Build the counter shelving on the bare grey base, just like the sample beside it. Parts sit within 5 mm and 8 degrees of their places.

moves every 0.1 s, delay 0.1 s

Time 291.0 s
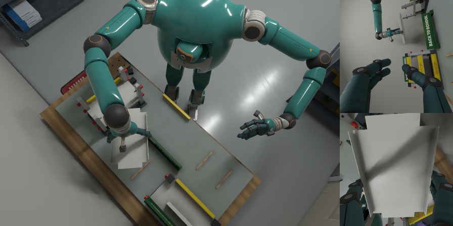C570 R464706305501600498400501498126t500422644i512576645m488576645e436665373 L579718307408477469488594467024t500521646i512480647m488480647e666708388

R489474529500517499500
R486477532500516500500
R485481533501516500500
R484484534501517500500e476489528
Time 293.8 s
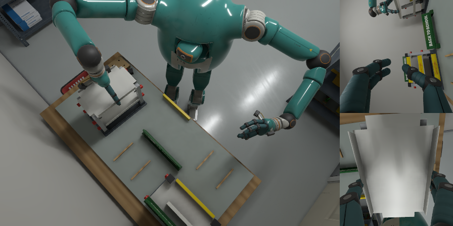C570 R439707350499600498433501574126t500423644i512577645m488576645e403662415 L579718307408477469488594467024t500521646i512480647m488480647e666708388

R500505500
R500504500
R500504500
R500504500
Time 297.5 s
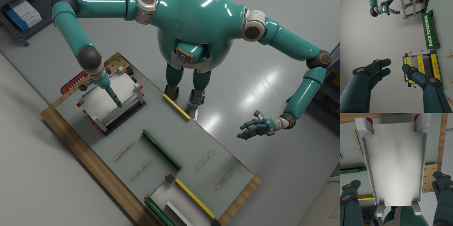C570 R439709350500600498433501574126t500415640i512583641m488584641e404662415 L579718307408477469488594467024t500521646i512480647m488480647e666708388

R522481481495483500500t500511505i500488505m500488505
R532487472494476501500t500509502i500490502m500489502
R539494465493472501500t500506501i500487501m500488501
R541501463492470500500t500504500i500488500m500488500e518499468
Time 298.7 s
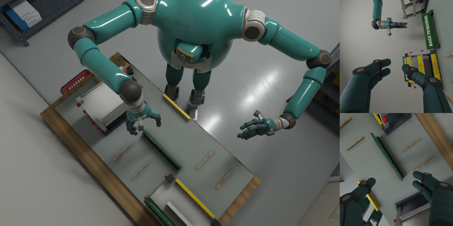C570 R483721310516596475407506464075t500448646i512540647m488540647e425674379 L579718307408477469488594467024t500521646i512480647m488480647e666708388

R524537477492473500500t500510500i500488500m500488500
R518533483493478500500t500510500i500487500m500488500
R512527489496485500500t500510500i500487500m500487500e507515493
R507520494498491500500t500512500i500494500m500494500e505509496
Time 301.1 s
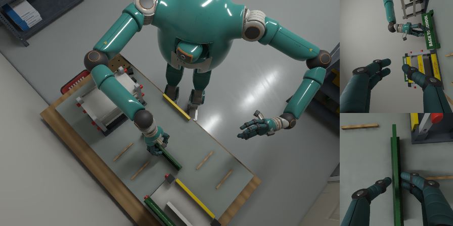C570 R495749299527592473429500429019t500481645i512517646m488517646e431690372 L579718307408477469488594467024t500521646i512480647m488480647e666708388

hold
Rt500505500i500496500m500496500
hold
Rt500505500m500496500
Rt500505500i500496500m500496500
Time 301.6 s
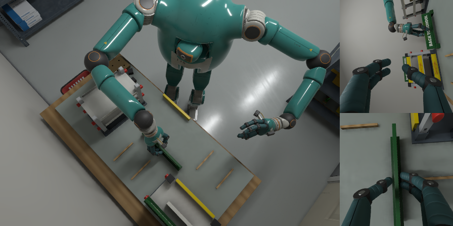C570 R495749299527592473429500429012t500485645i512514646m488514646e431690372 L579718307408477469488594467024t500521646i512480647m488480647e666708388

Rt500504500m500496500
Rt500505500i500496500m500496500
Rt500499500i500496500m500496500
Rt500501500i500499500m500499500
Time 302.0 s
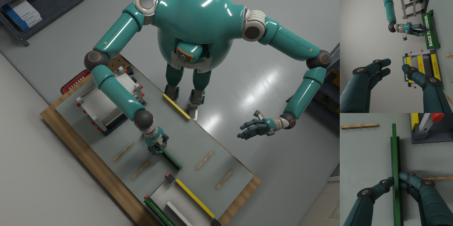C570 R495749299527592473429500429006t500488646i512511647m488511647e431690372 L579718307408477469488594467024t500521646i512480647m488480647e666708388

Rt500510495i500494497m500493497
Rt500520490i500488494m500487494
Rt500525486i500483492m500482491
R500498500i500483492
R500491500i500482492m500482491
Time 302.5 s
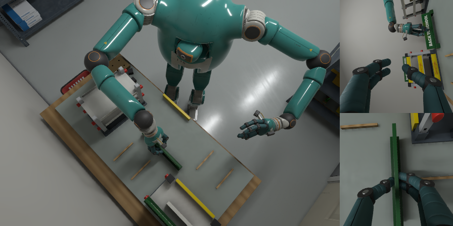C570 R495749299527592473429500429002t500491645i512510646m488510646e431690372 L579718307408477469488594467024t500521646i512480647m488480647e666708388

R500482500
R498470502500501500500
R495458505500505500500
R490449510500515500500
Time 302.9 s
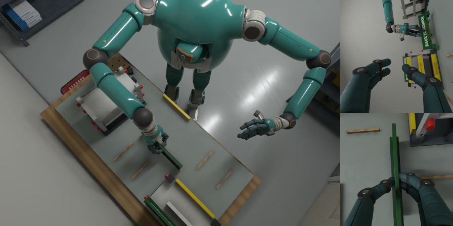C570 R494739299527592472428500430002t500491645i512510646m488510646e430684373 L579718307408477469488594467024t500521646i512480647m488480647e666708388

R486444514500526500500
R482442517500531500500
R480444519500532500500
R477446521501532500500e494464518
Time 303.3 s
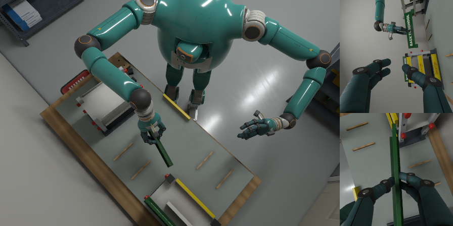C570 R488715306515592464408500462002t500491645i512510646m488510646e425669380 L579718307408477469488594467024t500521646i512480647m488480647e666708388

R475448523501532500500e495466519
R472452526500532500500e494471520
R469456529500531500500e493474522
R466460532501531500500
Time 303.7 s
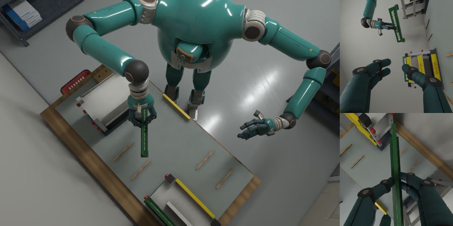C570 R476693316497592461400500509002t500491645i512510646m488510646e422656389 L579718307408477469488594467024t500521646i512480647m488480647e666708388

R463466534501532500500
R460482536501532500500
R458497536501532501500
R466514530501528501500
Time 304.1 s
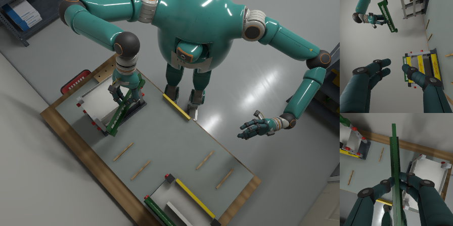C570 R459682332480592467415501553002t500491645i512510646m488510646e416651400 L579718307408477469488594467024t500521646i512480647m488480647e666708388

R476527521501522500500
R487528511501512500500
R495522505
R499512502500501500500
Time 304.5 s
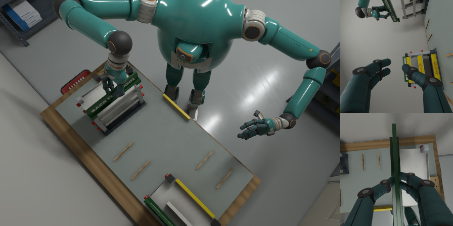C570 R450692340472593475433500574002t500491645i512510646m488510646e412654404 L579718307408477469488594467024t500521646i512480647m488480647e666708388

hold
hold
hold
hold
hold
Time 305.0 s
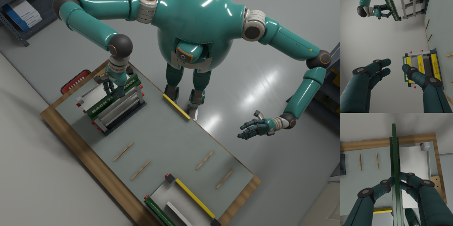C570 R449694340472593475433500574002t500491645i512510646m488510646e411655405 L579718307408477469488594467024t500521646i512480647m488480647e666708388

hold
R500501500500500501500
R500503499e501498500
R499504499501500502500e502497499
R499504499501500502500
R500504500501501502500
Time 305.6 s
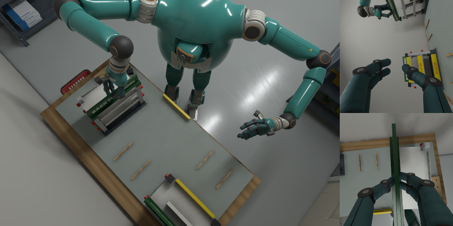C570 R449695340470592476433498574002t500491645i512510646m488510646e412654404 L579718307408477469488594467024t500521646i512480647m488480647e666708388

R500503500501501502500
R500505500
R500506500
R500505500
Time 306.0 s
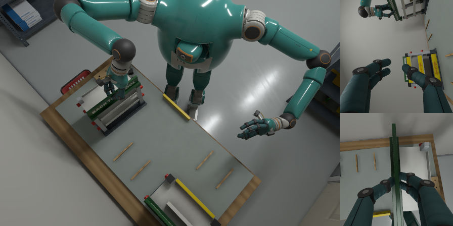C570 R449697340468592477434496575002t500491645i512510646m488510646e412655403 L579718307408477469488594467024t500521646i512480647m488480647e666708388

R500505500t500522488i500482491m500481491
R500506500
R500506500
R500505500
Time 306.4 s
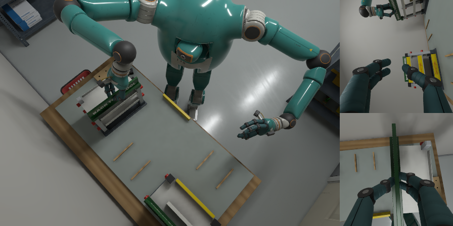C570 R449700340468592477434496575002t500491645i512510646m488510646e412656403 L579718307408477469488594467024t500521646i512480647m488480647e666708388

R500504500
R500504500
hold
hold
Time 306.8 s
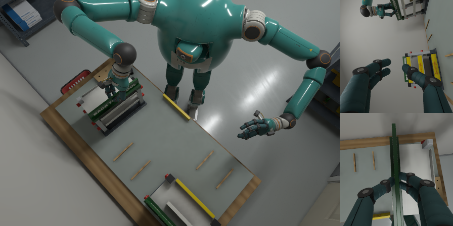C570 R449702340468592477434496575002t500491645i512510646m488510646e412656403 L579718307408477469488594467024t500521646i512480647m488480647e666708388

hold
hold
hold
Rt500511495i500490496m500490496
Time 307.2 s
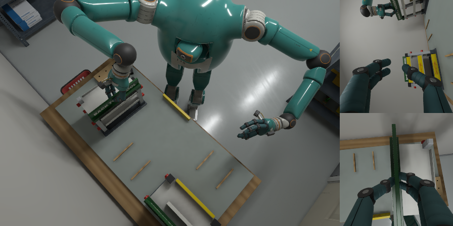C570 R449702340468592477434496575002t500491645i512510646m488510646e412656403 L579718307408477469488594467024t500521646i512480647m488480647e666708388

Rt500501500i500499500m500499500
Rt500499500i500501500m500501500
Rt500498500i500503500m500503500
Rt500497499i500504499m500504499
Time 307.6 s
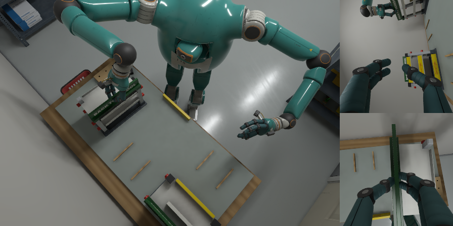C570 R449702340468592477434496575006t500489645i512512647m488512647e412656403 L579718307408477469488594467024t500521646i512480647m488480647e666708388

R500500500t500493500i500507500m500507500
R501496500t500493500i500505500m500505500
R501490501
R502484501
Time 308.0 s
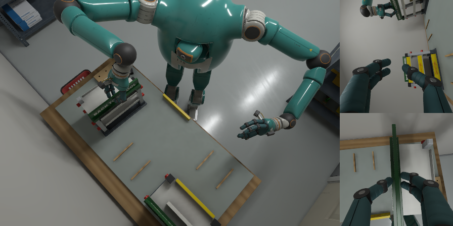C570 R449701340468592477434496575019t500482645i512518646m488517646e412656403 L579718307408477469488594467024t500521646i512480647m488480647e666708388

R505479501500501500500m500501500
R517477498500506498500
R531478493500513496500e525479482
R543489488500519494500e534479474
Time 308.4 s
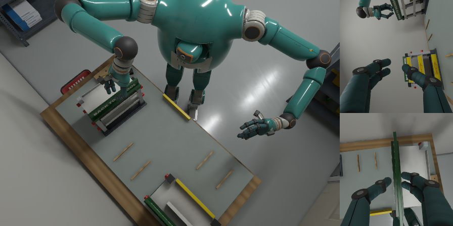C570 R454692340469593479438497579020t500481645i512518646m488518646e418650398 L579718307408477469488594467024t500521646i512480647m488480647e666708388

R552500486499522493500e539484469
R553512485499523493500e539496465
R551517485499523493500e537502467
R550520485499522492500e536504471
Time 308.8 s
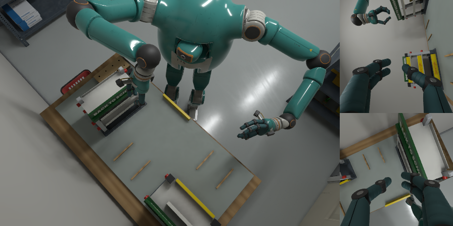C570 R476693334473595488467502594020t500481645i512518646m488518646e435646384 L579718307408477469488594467024t500521646i512480647m488480647e666708388

R549526485499522492500e535508473
R547528486499523493500
R545531487499523493500
R544535487499523492500
